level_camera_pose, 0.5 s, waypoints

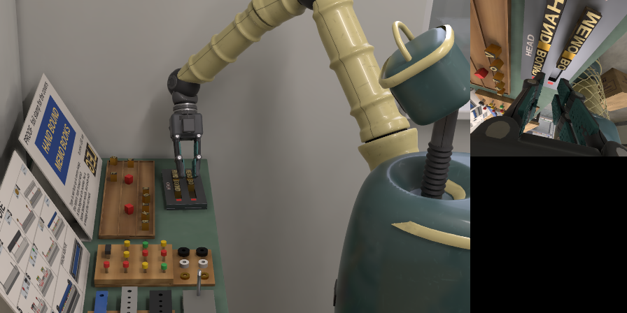R -70 922 1813, 11 83 -55, 98 1 20, 24. Base. Camera 997, 2 43 90, 100 -5 0
R482731703511583445598501520024 B500500500

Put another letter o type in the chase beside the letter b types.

R461730687529588462579501561024
